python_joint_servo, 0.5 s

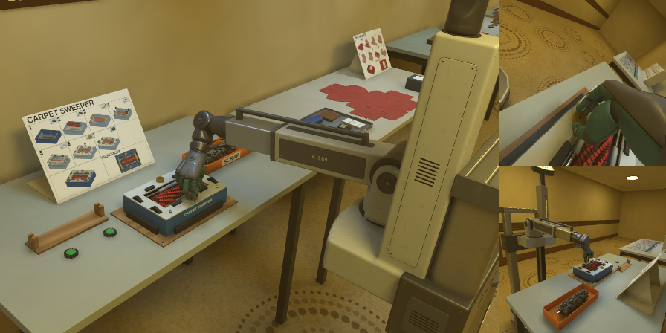R joints -4 84 149 36 -93 -105, 626 141 85, 0 0 -100, -30 95 0, 21, tips 15 29 121, 24 65 123, 6 65 123, -8 31 77, -17 32 68. Torso joints 709. Base. Camera -285 1101 912, 52 -71 -48, -78 -62 8
arm.servo_j([-0.062, 1.462, 0.149, 0.626, -1.630, -1.827])
arm.gripper.move(0.021)
arm.move_thumb(0.015, 0.029, 0.121)
arm.move_index(0.024, 0.065, 0.123)
arm.move_middle(0.006, 0.065, 0.123)
arm.move_ring(-0.008, 0.031, 0.077)
arm.move_little(-0.017, 0.032, 0.068)
torso.move(0.709)
base.move(0.000, 0.000, 0.000)

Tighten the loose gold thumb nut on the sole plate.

arm.servo_j([-0.085, 1.441, 0.045, 0.531, -1.030, -0.992])
arm.gripper.move(0.005)
arm.move_thumb(0.017, 0.047, 0.115)
arm.move_index(0.022, 0.053, 0.121)
arm.move_middle(0.005, 0.055, 0.120)
arm.move_ring(-0.008, 0.029, 0.070)
arm.move_little(-0.015, 0.030, 0.060)
